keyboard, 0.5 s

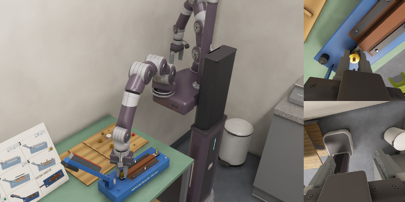R 207 874 2011, 0 100 0, 63 0 77, 94. L -86 1036 1073, 1 100 0, 99 -1 -17, 22. Base. Camera 1127, 2 51 86, 100 -5 0

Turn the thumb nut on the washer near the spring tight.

L> r1 q2 z10
